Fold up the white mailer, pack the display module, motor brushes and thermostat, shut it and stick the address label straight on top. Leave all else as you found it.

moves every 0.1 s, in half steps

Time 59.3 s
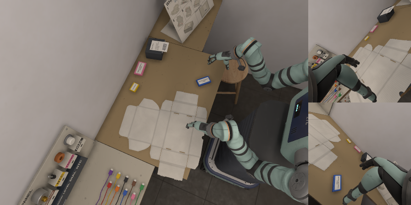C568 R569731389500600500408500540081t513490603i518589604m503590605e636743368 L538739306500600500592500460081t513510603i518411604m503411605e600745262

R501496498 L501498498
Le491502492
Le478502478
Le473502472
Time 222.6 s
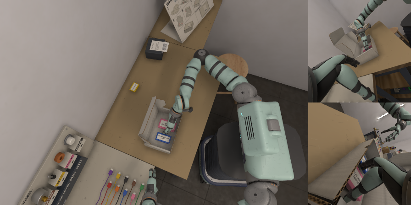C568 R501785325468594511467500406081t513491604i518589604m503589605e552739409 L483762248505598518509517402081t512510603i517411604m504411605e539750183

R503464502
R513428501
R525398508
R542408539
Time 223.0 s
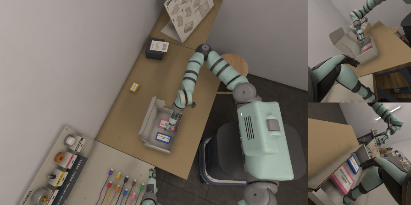C568 R505768327467594511467500406081t513491604i518589604m503589605e554730410 L483762248505598518509517402081t512510603i517411604m504411605e539750183

R555438575
R556468601
R547486615
R519496616
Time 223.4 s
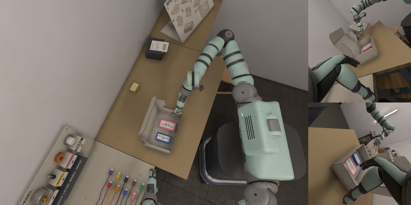C568 R515762349467594511467500406081t513491604i518589604m503589605e580717421 L483762249505598518509517402081t512510603i517411604m504411605e539750183

R488500612501504498500
R451504604501506498500
R425506593500506500500
R407508577500508500500
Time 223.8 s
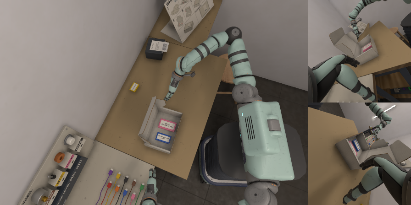C568 R502764370468594511463499407081t513491604i518589604m503589605e588713421 L483762248505598518509517402081t512510603i517411604m504411605e539750183

R396508564502508501500e425548497
R388508550502508501500e409552487
R384508538502508501500e402548476
R381508531503508502500e398546464
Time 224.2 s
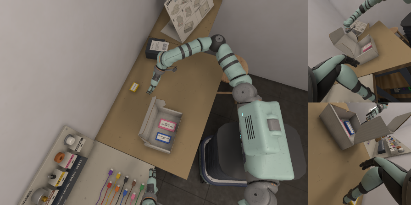C568 R477766381469594513459499409081t513491604i518589604m503589605e571724419 L483762249505598518509517402081t512510603i517411604m504411605e539750183

R382508529503508502500
R392516528502508501500
R406526528503508502500
R433544523503508502500
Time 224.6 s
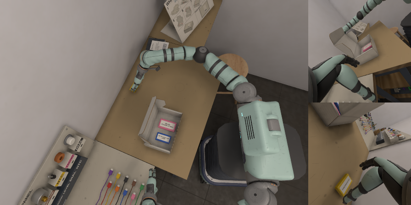C568 R454771387470594515454499411081t513491604i518589604m503589605e551732408 L483762248505598518509517402081t512510603i517411604m504411605e539750183

R457552516
R480536509
hold
hold
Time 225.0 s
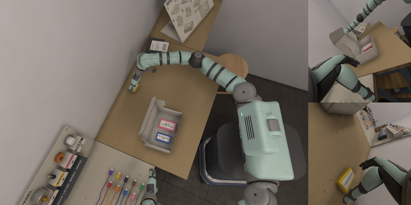C568 R450778389470594516453500412081t513491604i518589604m503589605e545737403 L483762248505598518509517402081t512510603i517411604m504411605e539750183

hold
hold
hold
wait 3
R503514499500504500500t500508501i500492501m500495500
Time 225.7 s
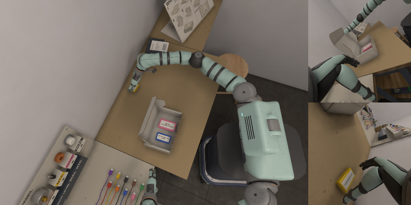C568 R450778389470594516453500412081t513491604i518589604m503589605e545737403 L483762248505598518509517402081t512510603i517411604m504411605e539750183

R502532501500508500500
R503536502500506500500i500493501m500495500
R504528500t500504500i500495500m500495500
R504516498t500504500i500495500m500495500
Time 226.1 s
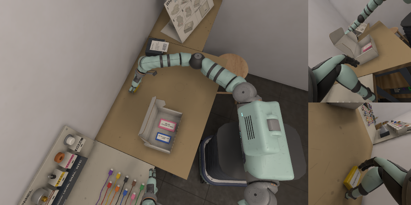C568 R450785390471594517449500414070t513499605i518580606m503583605e546740403 L483762248505598518509517402081t512510603i517411604m504411605e539750183

R504504498t500504500m500495500
R504500498t500504500i500496500m500495500
Rt500504500i500495500m500495500
Rt500504500m500495500
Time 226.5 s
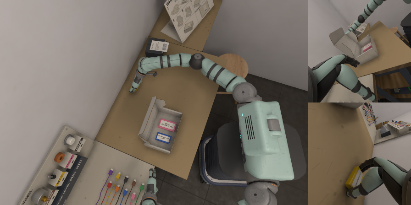C568 R450787389471594517449500414060t513503605i518574605m503577605e546741403 L483762248505598518509517402081t512510603i517411604m504411605e539750183

Rt500504500i500495500m500495500
Rt500499500i500501500m500495500
Rt500503500i500498500m500499500
Rt500509500i500496500m500499500
Rt500515500i500492500m500498500
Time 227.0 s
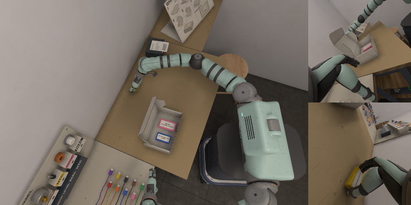C568 R450787389471594517449500414057t513504605i518573605m503574605e546741403 L483762248505598518509517402081t512510603i517411604m504411605e539750183

hold
R503496499i499491499m500495499
R503490499
R508464495
R518434490i500491500
